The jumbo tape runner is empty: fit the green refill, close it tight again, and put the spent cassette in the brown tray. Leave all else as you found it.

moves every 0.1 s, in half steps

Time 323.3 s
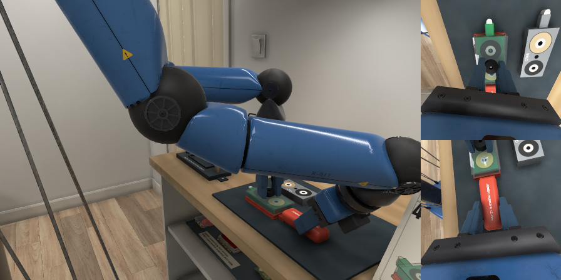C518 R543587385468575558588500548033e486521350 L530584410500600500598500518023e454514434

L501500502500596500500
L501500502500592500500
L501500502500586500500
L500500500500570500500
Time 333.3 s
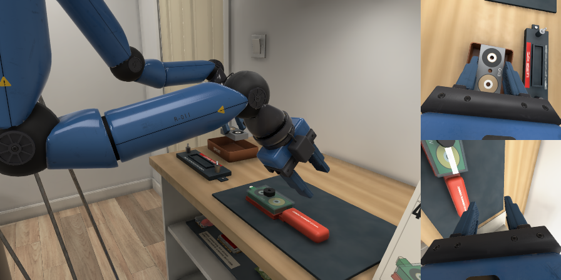C518 R548568391560577524562437548050e439530347 L518573498528577443410501456047e441517480

L500528500
L498538501500502500500
L498542501
L500542500
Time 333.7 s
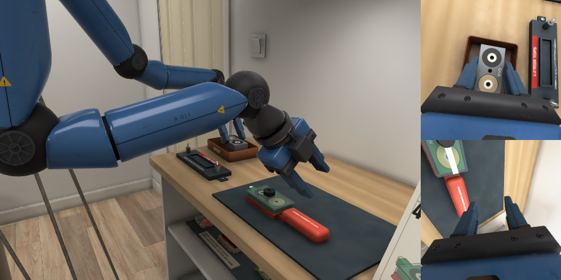C518 R548568391560577524562437548050e439530347 L517582498528577442410500457047e443515482

L499536498
L500526500
L500516500
L500508500
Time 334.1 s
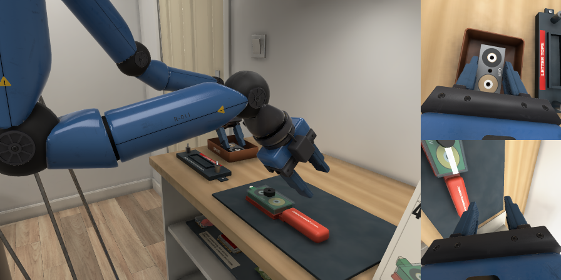C518 R548568391560577524562437548050e439530347 L517587498528577442410500457047e444514483

hold
hold
hold
L500502500500502500510
hold
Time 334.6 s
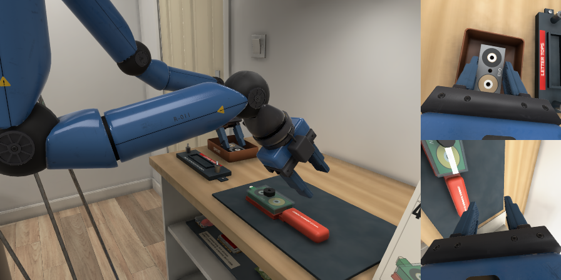C518 R548568391560577524562437547050e439530347 L517587498527577442409500458047e445513484

hold
hold
hold
L500500500
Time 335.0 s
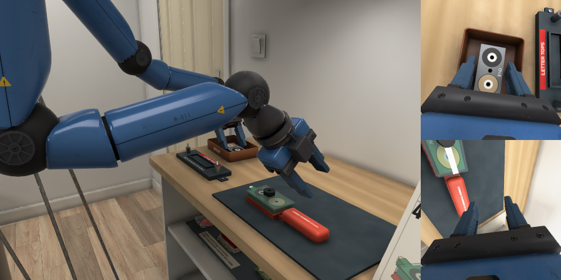C518 R548568391560577524562437548050e439530347 L517588498527577442409500458057e445513484

hold
hold
L500476500
L497452499
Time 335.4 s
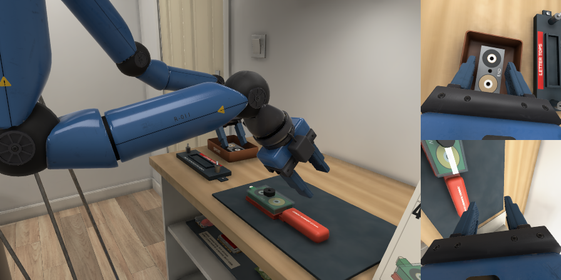C518 R548568391560577524562437548050e439530347 L518584498527577442409501458057e444514483

L487444494
L473444487
L447452473
L428462463
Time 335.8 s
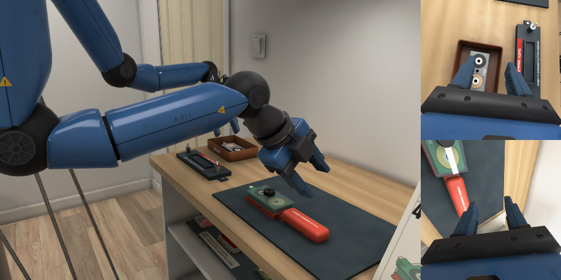C518 R548568391560577524562437548050e439530347 L509573494527577442409501458057e436521477

L423468461
L429474465
L449484473
L468490484
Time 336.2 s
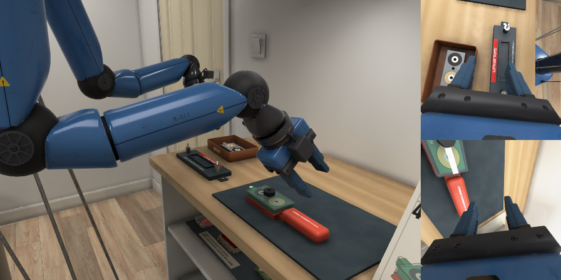C518 R548568391560577524562437547050e439530347 L496568488528577442409501458057e423527467

L486496492
hold
L500500500
hold
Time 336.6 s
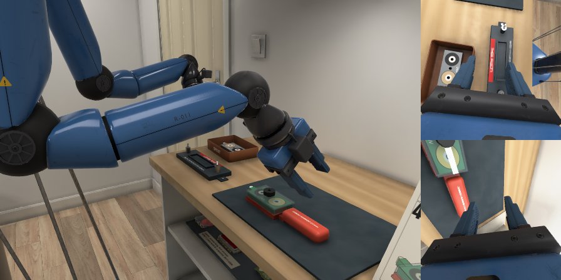C518 R548568391560577524562437548050e439530347 L495568488527577442409500458057e422527466

hold
hold
hold
hold
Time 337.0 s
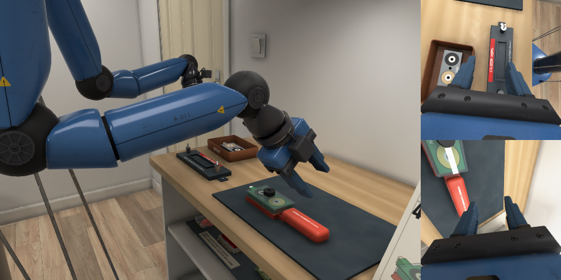C518 R548568391560577524562437548050e439530347 L495568488527577442409500458057e422527466

hold
hold
hold
hold
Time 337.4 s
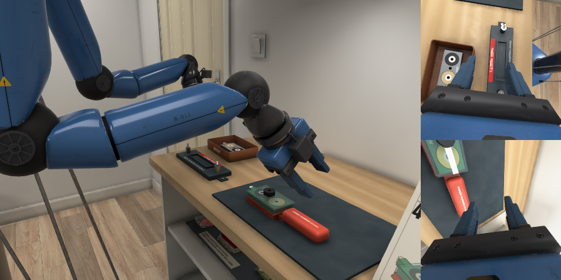C518 R548568391560577524562437548050e439530347 L495568488527577442409500458057e422527466

done
